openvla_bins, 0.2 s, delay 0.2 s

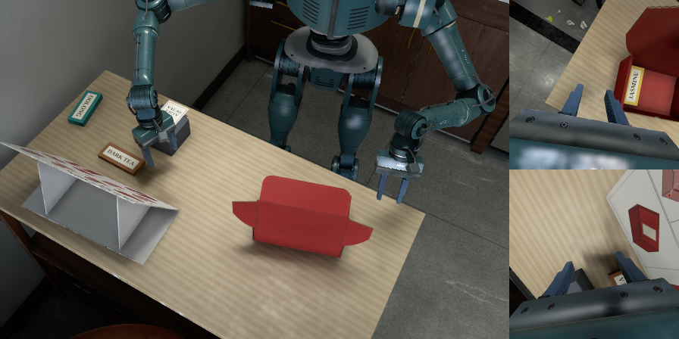R -266 -46 1501, 11 67 73, -71 57 -41, 76. L 353 70 1363, -11 86 50, -98 -18 10, 40. Base. Camera 1314, 1 -57 -82

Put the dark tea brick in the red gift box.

94 121 141 129 120 117 176 128 128 128 128 128 128 93 128 128 128
